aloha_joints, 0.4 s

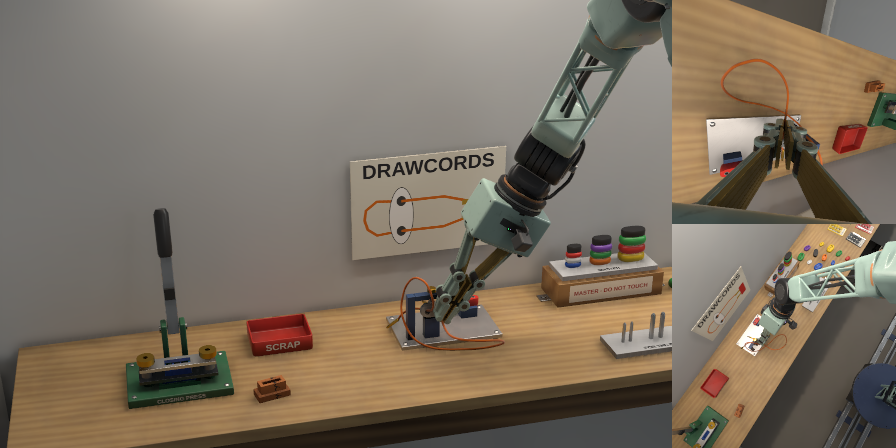R joints -5 49 94 50 36 -35, 912 223 926, 14 46 -88, 0 88 47, 3. Torso joints 158. Camera -685 736 1846, 89 -18 -41, -21 -98 -3
[-0.079, 0.862, 1.644, 0.871, 0.630, -0.603, 0.02, 0.158]

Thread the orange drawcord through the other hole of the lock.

[-0.079, 0.861, 1.646, 0.873, 0.629, -0.605, 0.00, 0.158]
